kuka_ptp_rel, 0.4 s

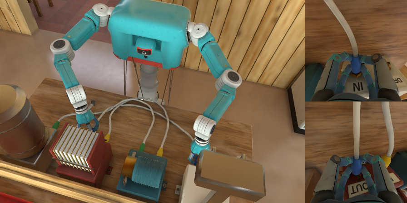R joints 78 34 -68 65 83 -68 1, 621 -122 68, 24 25 -94, 67 65 35, 24, tips 0 -15 121, 18 0 122, 0 22 122, -20 0 122. L joints 66 51 -52 63 66 -84 -26, 621 399 69, 22 11 -97, -67 74 -7, 24, tips 0 16 121, 18 0 121, 0 -22 122, -20 0 122. Torso joints 441. Base. Camera 1088 268 1011, -61 -13 -78, -26 96 5

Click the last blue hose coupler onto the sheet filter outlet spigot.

R: PTP_REL {A1 0.33, A2 -1.14, A3 0.23, A4 -2.77, A5 0.40, A6 -0.05, A7 -1.74}
R: GRIP(8.9)
L: PTP_REL {A1 0.78, A2 -0.97, A3 -0.10, A4 -2.28, A5 -0.08, A6 0.21, A7 -1.13}
L: GRIP(9.4)
L: SET_thumb({thumb_x -1.0, thumb_y 1.0, thumb_z 1.0})
L: SET_middle({middle_x 0.0, middle_y 0.0, middle_z -1.0})
L: SET_ring({ring_x 0.0, ring_y 0.0, ring_z -1.0})
